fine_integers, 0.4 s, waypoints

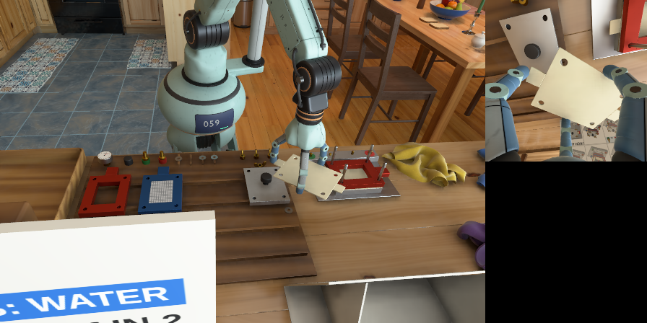R 508 69 139, 0 0 -100, 83 56 0, 125, tips 0 -70 147, 61 34 147, -61 35 147. Base. Camera 1040 -329 681, -70 32 -63, 38 92 5
50834,6853,13861,14738,27739,1,12452,0,-7004,14714,6144,3450,14683,-6109,3472,14693,0,0,0

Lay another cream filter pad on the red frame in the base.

48757,20104,14260,7538,30560,120,10954,0,-6933,14781,5700,3286,14766,-5674,3270,14774,-25,-1,0
